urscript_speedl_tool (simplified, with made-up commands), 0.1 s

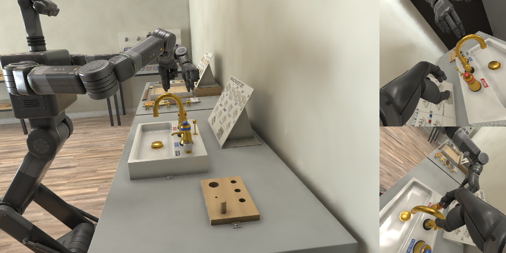R -113 217 1143, 1 100 2, -4 -2 100, 34, tips 15 22 124, 24 71 125, 7 71 125, -10 41 65, -22 39 59. L -17 267 1337, 9 94 -33, -25 34 91, 29, tips 15 -25 125, 23 -69 125, 7 -69 125, -10 -40 66, -21 -39 60. Base. Camera 519, -2 33 94, 100 6 0

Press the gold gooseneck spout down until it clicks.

right: speedl(in_tool([0.029, -0.130, -0.072, 0.02, 0.01, 0.69]), a=5)
right: rq_move(88)
right: set_thumb([-0.001, -0.056, 0.000])
right: set_index([0.000, 0.052, 0.000])
right: set_middle([0.000, 0.057, 0.000])
right: set_ring([0.000, 0.000, 0.000])
right: set_little([0.000, 0.000, 0.000])
left: speedl(in_tool([0.000, 0.000, 0.000, 0.00, 0.00, 0.00]), a=5)
left: rq_move(178)
left: set_thumb([0.000, 0.000, 0.000])
left: set_index([0.000, 0.000, 0.000])
left: set_middle([0.000, 0.000, 0.000])
left: set_ring([0.000, 0.000, 0.000])
left: set_little([0.000, 0.000, 0.000])
set_base([0.000, 0.000, 0.00])
